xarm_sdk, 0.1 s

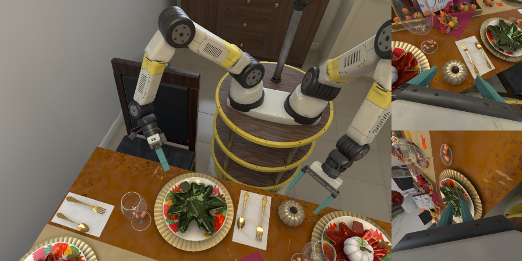R 520 -381 124, 54 55 -64, -57 -32 -76, 22. L 500 166 124, 46 -33 -82, -57 -82 1, 110. Camera 980 -118 1043, -58 -17 -79, -28 96 0
right.set_servo_cartesian([520.1, -380.9, 124.0, -130.1, 8.3, -51.4])
right.set_gripper_position(168)
left.set_servo_cartesian([500.5, 166.3, 124.3, 179.6, -34.4, -34.6])
left.set_gripper_position(850)

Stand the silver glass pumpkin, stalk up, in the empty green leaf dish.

right.set_servo_cartesian([520.1, -381.7, 124.1, -130.1, 8.3, -51.4])
left.set_servo_cartesian([495.9, 177.2, 116.1, 180.3, -32.9, -32.5])
